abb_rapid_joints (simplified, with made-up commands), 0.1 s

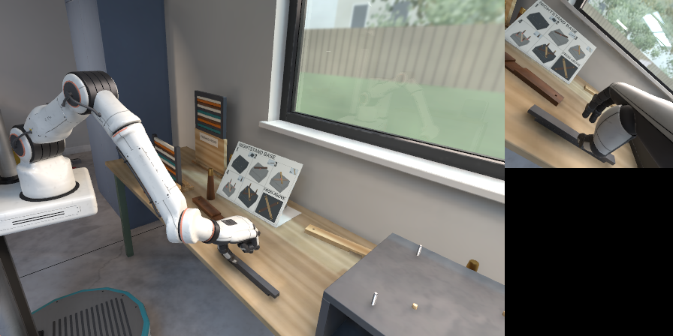R joints 60 53 89 67 59 -149, 557 -465 850, 32 3 -95, 94 14 32, 37, tips 21 37 177, 34 95 178, 9 95 178, -14 57 94, -30 55 84. Torso joints 581. Base. Camera 153 -1095 1461, 52 76 -38, 84 -55 5
MoveAbsJ [60.2,52.7,89.1,66.5,59.2,-149.3], v10, fine, tool0;
g_MoveTo 36.7;
Set_thumb [21.3,37.5,176.6];
Set_index [33.8,95.5,177.9];
Set_middle [8.7,95.5,178.1];
Set_ring [-14.4,57.1,93.6];
Set_little [-30.2,55.4,84.2];
Set_torso [580.6];
Set_base [0.0,0.0,0.0];

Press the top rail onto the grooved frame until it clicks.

MoveAbsJ [60.5,53.0,89.1,66.1,59.5,-149.1], v40, fine, tool0;
g_MoveTo 36.6;
Set_thumb [21.5,37.5,176.6];
Set_index [33.8,95.0,177.9];
Set_middle [8.7,94.9,177.5];
Set_ring [-14.5,56.9,92.8];
Set_little [-30.3,55.5,83.4];
Set_base [0.0,0.2,0.0];
